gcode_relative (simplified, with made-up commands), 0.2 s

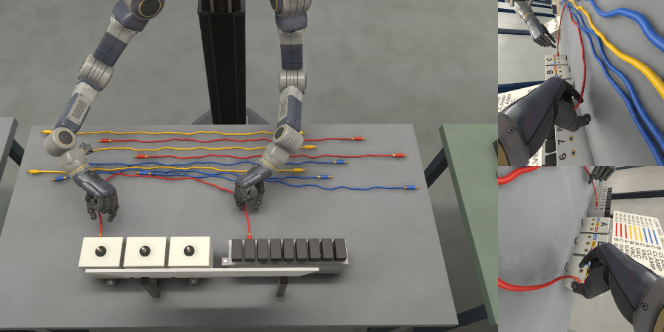R 627 -332 68, 72 -9 -68, 16 99 4, 20, tips 15 23 124, 15 71 125, 7 44 74, -9 40 66, -21 39 60. L 581 87 25, 73 0 -69, -4 100 -4, 15, tips 16 -25 124, 15 -68 125, 6 -42 72, -9 -40 64, -21 -39 58. Base. Camera 1076 81 1202, -47 1 -88, 1 100 0

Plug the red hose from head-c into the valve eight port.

T1 G91 G1 X-3.1 Y0.8 Z16.5 A0.1 B-0.4 C-0.4 S19.9
T2 G91 G1 X-2.1 Y31.6 Z-2.6 A0.0 B0.0 C0.3 S15.2
T2 M100 (middle) 0.3 -0.7 1.3
T2 M100 (ring) -1.0 0.3 0.8
